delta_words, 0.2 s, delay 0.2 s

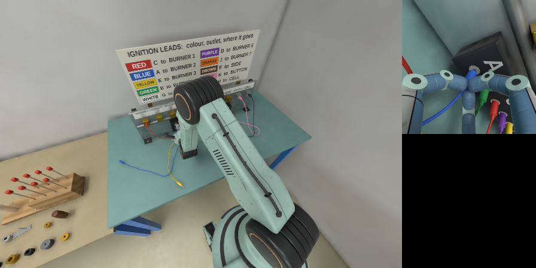R -147 659 550, -34 42 84, 72 -45 52, 5, tips 0 -11 132, 6 4 133, -11 6 133. Base. Camera 1547, 0 78 62, 100 0 0

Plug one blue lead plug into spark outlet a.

R left 5 up 1 away 11 tipaway 0 close 5t500505497i497497496m507497496 B500500500
